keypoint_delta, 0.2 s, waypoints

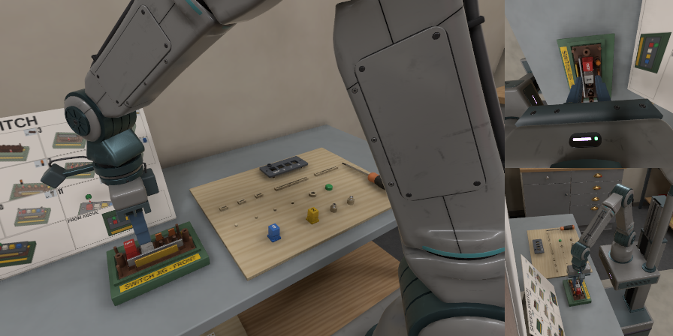R -214 333 366, 1 100 1, -48 0 87, 24. Camera 1270, -2 49 87, 100 4 0

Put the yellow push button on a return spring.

R532489510503499495497499505
